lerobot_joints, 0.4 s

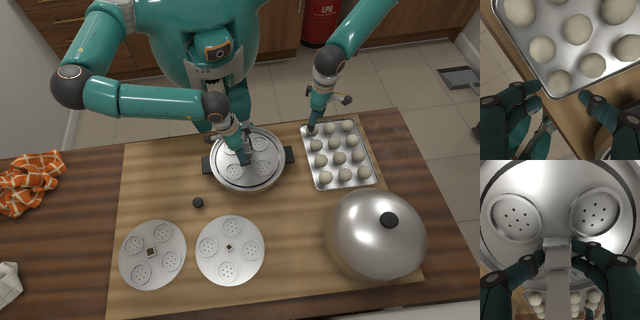R joints 105 45 -89 102 95 -59 -91, 457 9 81, 4 27 -96, -98 18 1, 28, tips 0 -25 145, 12 20 146, -12 20 146. L joints 110 78 -104 121 -84 66 22, 407 246 82, 0 1 -100, 76 -64 -1, 46, tips 0 32 145, 12 -31 146, -12 -31 146. Torso joints 455. Base. Camera 887 -83 805, -50 8 -86, 27 96 -7
{"right_j1.pos": 104.9, "right_j2.pos": 44.9, "right_j3.pos": -88.5, "right_j4.pos": 102.2, "right_j5.pos": 94.8, "right_j6.pos": -59.5, "right_j7.pos": -91.3, "right_grip.pos": 22, "right_thumb_x.pos": 0.0, "right_thumb_y.pos": -25.0, "right_thumb_z.pos": 144.9, "right_index_x.pos": 11.5, "right_index_y.pos": 19.5, "right_index_z.pos": 145.9, "right_middle_x.pos": -11.5, "right_middle_y.pos": 19.9, "right_middle_z.pos": 146.1, "left_j1.pos": 110.1, "left_j2.pos": 78.0, "left_j3.pos": -103.8, "left_j4.pos": 121.2, "left_j5.pos": -84.5, "left_j6.pos": 66.5, "left_j7.pos": 22.3, "left_grip.pos": 36, "left_thumb_x.pos": 0.0, "left_thumb_y.pos": 32.2, "left_thumb_z.pos": 145.4, "left_index_x.pos": 11.5, "left_index_y.pos": -30.8, "left_index_z.pos": 146.5, "left_middle_x.pos": -11.5, "left_middle_y.pos": -30.8, "left_middle_z.pos": 146.5, "t1.pos": 455.4, "forward.pos": 0.0, "left.pos": 0.0, "turn_left.pos": 0.0}

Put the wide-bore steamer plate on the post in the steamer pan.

{"right_j1.pos": 104.8, "right_j2.pos": 44.8, "right_j3.pos": -88.6, "right_j4.pos": 102.3, "right_j5.pos": 94.6, "right_j6.pos": -59.4, "right_j7.pos": -91.3, "right_grip.pos": 10, "right_thumb_x.pos": 0.0, "right_thumb_y.pos": -21.5, "right_thumb_z.pos": 143.9, "right_index_x.pos": 11.5, "right_index_y.pos": 16.0, "right_index_z.pos": 145.4, "right_middle_x.pos": -11.5, "right_middle_y.pos": 17.3, "right_middle_z.pos": 145.1, "left_j1.pos": 109.0, "left_j2.pos": 77.2, "left_j3.pos": -104.0, "left_j4.pos": 120.8, "left_j5.pos": -85.6, "left_j6.pos": 65.6, "left_j7.pos": 22.8, "left_grip.pos": 37, "left_thumb_x.pos": 0.0, "left_thumb_y.pos": 32.5, "left_thumb_z.pos": 145.4, "left_index_x.pos": 11.5, "left_index_y.pos": -31.2, "left_index_z.pos": 146.5, "left_middle_x.pos": -11.5, "left_middle_y.pos": -31.2, "left_middle_z.pos": 146.5, "t1.pos": 455.4, "forward.pos": 0.0, "left.pos": 0.0, "turn_left.pos": 0.0}
